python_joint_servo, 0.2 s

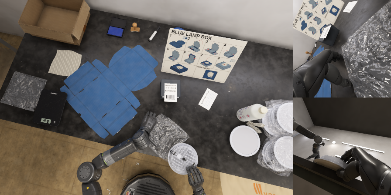R joints 1 38 -27 111 26 39 2, 446 -129 18, 82 57 -7, 5 4 100, 28, tips 15 25 124, 21 68 126, 4 68 126, -12 68 122, -27 64 110. L joints 84 32 -70 86 48 -71 25, 653 149 14, 8 19 -98, -92 39 0, 87, tips 14 2 125, 21 -101 126, 4 -98 125, -12 -100 122, -28 -98 106. Torso joints 171. Base. Camera 558 145 1113, 22 5 -97, 22 -98 0
right.servo_j([0.015, 0.655, -0.464, 1.945, 0.453, 0.681, 0.035])
right.gripper.move(0.028)
right.move_thumb(0.015, 0.025, 0.124)
right.move_index(0.021, 0.068, 0.126)
right.move_middle(0.004, 0.068, 0.126)
right.move_ring(-0.012, 0.068, 0.122)
right.move_little(-0.027, 0.064, 0.110)
left.servo_j([1.458, 0.564, -1.222, 1.497, 0.846, -1.233, 0.441])
left.gripper.move(0.087)
left.move_thumb(0.014, 0.002, 0.125)
left.move_index(0.021, -0.101, 0.126)
left.move_middle(0.004, -0.098, 0.125)
left.move_ring(-0.012, -0.100, 0.122)
left.move_little(-0.028, -0.098, 0.106)
torso.move(0.171)
base.move(0.000, 0.000, 0.000)

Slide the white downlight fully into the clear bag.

right.servo_j([0.022, 0.647, -0.467, 1.931, 0.453, 0.702, 0.042])
right.gripper.move(0.013)
right.move_thumb(0.017, 0.053, 0.115)
right.move_index(0.020, 0.050, 0.120)
right.move_middle(0.004, 0.059, 0.122)
right.move_ring(-0.012, 0.064, 0.121)
right.move_little(-0.027, 0.063, 0.110)
left.servo_j([1.459, 0.564, -1.222, 1.495, 0.850, -1.237, 0.439])
left.gripper.move(0.089)
left.move_thumb(0.015, 0.004, 0.125)
left.move_middle(0.004, -0.099, 0.125)
left.move_ring(-0.012, -0.099, 0.122)
left.move_little(-0.028, -0.100, 0.105)
